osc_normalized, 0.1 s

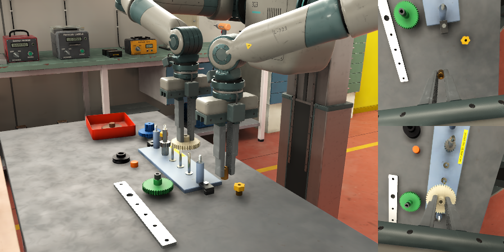R 480 128 920, 0 -1 -100, -100 0 0, 21. L 504 367 920, 1 0 -100, -100 0 -1, 16. Base. Camera 958 1065 1286, -44 -84 -30, -89 46 0

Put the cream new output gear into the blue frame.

[-0.005, 0.004, -0.006, 0.000, 0.000, 0.000, 1.00, 0.000, 0.000, 0.000, 0.000, 0.000, 0.000, 1.00, 0.000, 0.000, 0.000]
